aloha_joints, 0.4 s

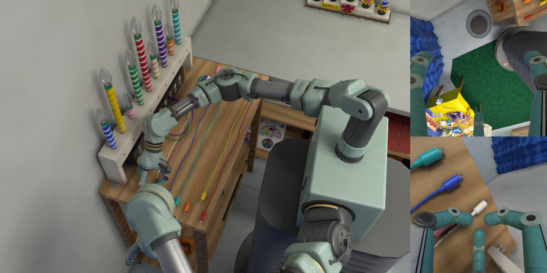R joints 77 16 -91 65 120 -63 32, 603 29 39, 5 55 -84, 90 35 28, 19, tips 0 -18 133, 15 9 133, -15 9 133. L joints 138 58 -111 107 -107 128 -88, 400 333 362, 0 0 -100, 0 -100 0, 142, tips 0 82 147, 71 -41 147, -71 -41 147. Torso joints 327. Base. Camera 192 618 1303, 18 -55 -82, -96 -27 -3
[2.403, 1.010, -1.945, 1.864, -1.862, 2.229, -1.540, 1.00, 0.000, 0.082, 0.147, 0.071, -0.041, 0.147, -0.071, -0.041, 0.147, 1.337, 0.284, -1.590, 1.136, 2.099, -1.107, 0.563, 0.14, 0.000, -0.018, 0.133, 0.015, 0.009, 0.133, -0.015, 0.009, 0.133, 0.327, 0.000, 0.000, 0.000]

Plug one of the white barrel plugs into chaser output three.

[2.403, 1.010, -1.946, 1.863, -1.862, 2.228, -1.541, 1.00, 0.000, 0.082, 0.147, 0.071, -0.041, 0.147, -0.071, -0.041, 0.147, 1.313, 0.240, -1.586, 1.077, 2.092, -1.107, 0.522, 0.13, 0.000, -0.018, 0.133, 0.016, 0.009, 0.133, -0.015, 0.009, 0.133, 0.327, 0.000, 0.000, 0.000]
